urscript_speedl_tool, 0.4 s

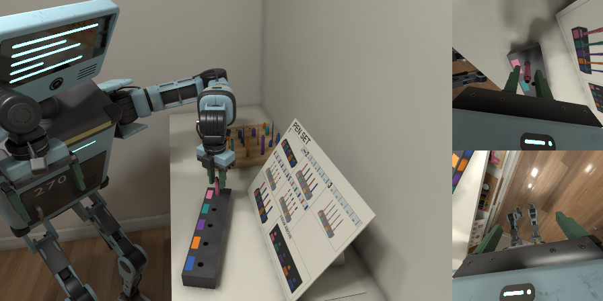R -386 424 487, 0 100 0, -62 0 -79, 110. L -51 591 736, 0 100 -1, 79 0 -62, 30. Base. Camera 1489, -2 54 84, 100 4 0

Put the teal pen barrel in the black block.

speedl(in_tool([0.000, 0.000, 0.000, 0.00, 0.00, 0.00]), a=5) # right
rq_move(0) # right
speedl(in_tool([0.000, -0.001, -0.058, 0.00, 0.00, 0.00]), a=5) # left
rq_move(185) # left
set_base([0.000, 0.000, 0.000])
